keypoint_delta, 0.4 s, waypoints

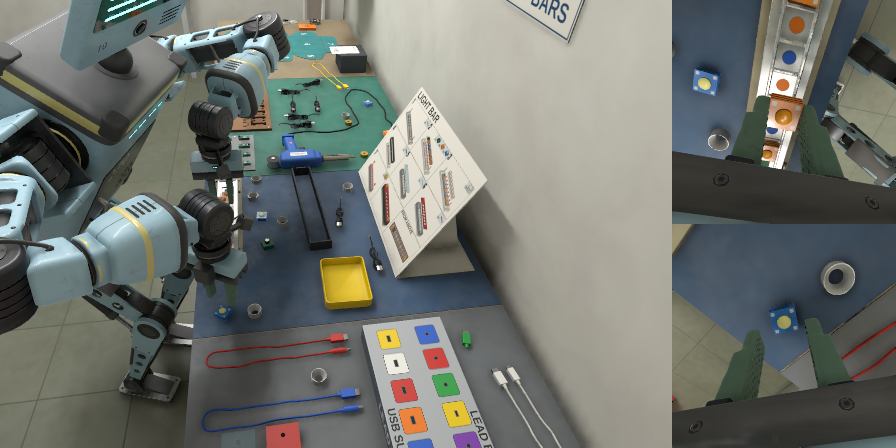R -198 710 585, 0 100 0, 93 0 -37, 36. L -241 680 854, 0 100 0, -99 0 -16, 25. Base. Camera 770, 3 66 75, 100 -4 0

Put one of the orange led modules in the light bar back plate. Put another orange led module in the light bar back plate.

R499506499500500500501500501 L501507500504500501494500499 B500500500
